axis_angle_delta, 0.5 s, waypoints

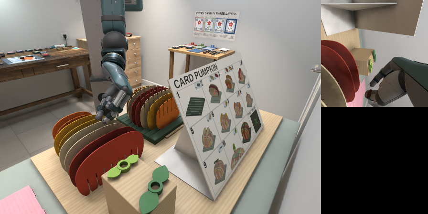R -24 -720 1018, -55 -51 -66, 61 -79 11, 3, tips 15 34 124, 16 60 125, 7 44 74. Base. Camera 39 -1111 1246, 17 86 -47, 98 -19 1

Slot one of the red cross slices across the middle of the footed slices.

position: 0.2 -0.3 -5.1; rotation: 0.63 0.52 0.58 1.3; thumb: 0.0 0.0 0.0; index: 0.0 -0.1 0.0; middle: 0.0 0.0 0.0
base: 0.0 0.0 0.0
